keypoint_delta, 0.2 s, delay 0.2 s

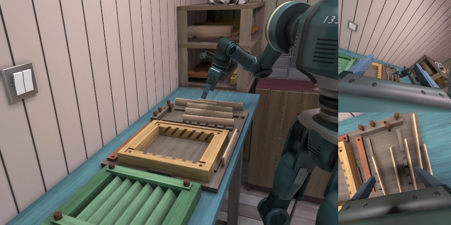R 156 386 1157, -32 94 13, 41 2 91, 110. L 280 -45 700, -75 18 63, 55 -35 76, 110. Base. Camera 529, -1 38 92, 100 4 0

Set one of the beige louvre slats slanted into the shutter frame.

R503518498517501537487498467 L500500500 B500500500
